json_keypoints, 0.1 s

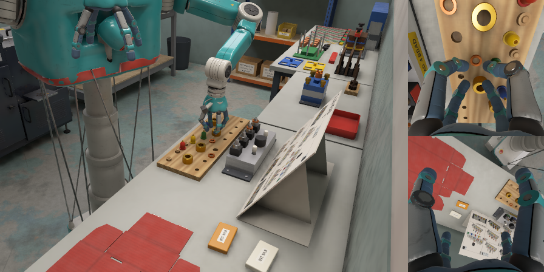R 416 -199 1242, 0 0 -100, 0 100 0, 126, tips 0 -73 123, 72 0 123, 0 72 123, -72 0 123. L 356 229 873, 0 -1 -100, -48 -88 1, 31, tips 0 22 123, 22 0 123, 0 -22 123, -22 0 123. Base. Camera 1009 -571 1434, -57 65 -50, 73 68 6
{"right": {"points": [416.5, -199.0, 1361.7, 416.3, -272.0, 1241.7, 416.2, -125.9, 1241.7], "thumb": [0.0, -72.5, 123.2], "index": [72.4, 0.0, 123.3], "middle": [0.0, 72.4, 123.3], "ring": [-72.4, 0.0, 123.3]}, "left": {"points": [355.4, 229.8, 992.8, 343.3, 206.2, 873.0, 367.8, 251.0, 872.6], "thumb": [0.0, 22.2, 123.1], "index": [22.4, 0.0, 123.1], "middle": [0.0, -22.2, 123.1], "ring": [-22.2, 0.0, 123.3]}, "base": [0.0, 0.0, 0.000]}

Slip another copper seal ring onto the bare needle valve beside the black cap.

{"right": {"points": [416.4, -199.1, 1361.7, 416.3, -272.1, 1241.6, 416.3, -126.0, 1241.7]}, "left": {"points": [356.2, 229.8, 986.5, 343.9, 206.0, 866.7, 368.7, 251.2, 866.3], "thumb": [0.0, 23.0, 123.1], "index": [22.3, 0.0, 123.6], "middle": [0.0, -22.6, 123.2], "ring": [-22.4, 0.0, 123.5]}, "base": [-0.1, 0.0, 0.000]}
